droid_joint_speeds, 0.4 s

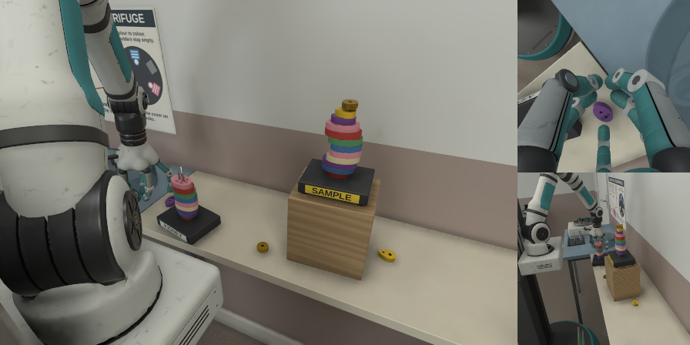R joints -39 24 119 8 38 33, 392 302 56, -7 5 -100, 100 0 -7, 54, tips 0 -16 147, 16 -5 147, 10 13 147, -43 59 147, -16 -5 147. Torso joints 637. Camera -78 -296 523, 76 40 -51, 45 -89 -3

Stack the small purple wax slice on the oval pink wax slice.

[0.03, -0.03, -0.04, -0.03, 0.08, -0.09, 0.69, 0.000, -0.044, 0.000, 0.042, -0.012, -0.001, 0.025, 0.036, -0.001, 0.057, -0.080, -0.001, -0.041, -0.013, -0.001, 0.000]
